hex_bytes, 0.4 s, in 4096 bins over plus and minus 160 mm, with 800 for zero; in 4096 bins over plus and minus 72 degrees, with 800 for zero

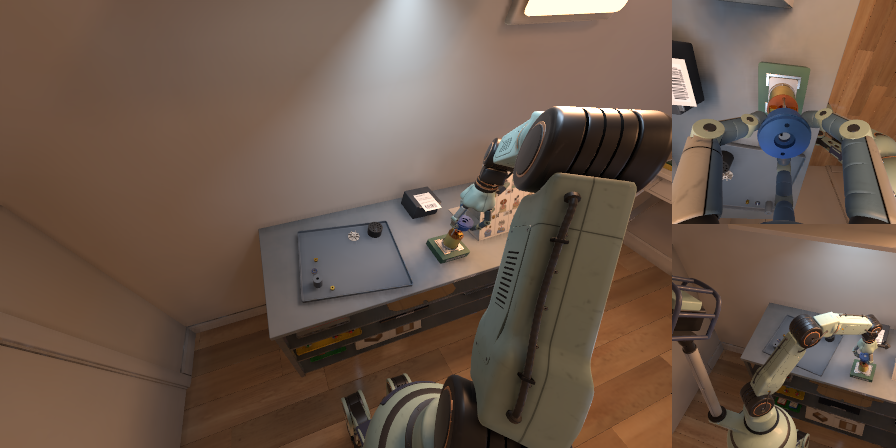R 429 559 507, -1 100 -3, -11 -3 -99, 44, tips 0 -30 145, 26 15 145, -26 15 145. Base. Camera 1515, 0 74 67, 100 0 0

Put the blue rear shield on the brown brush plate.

8057EA8F97FE8067FCCC4800800800800800800800800800800800800
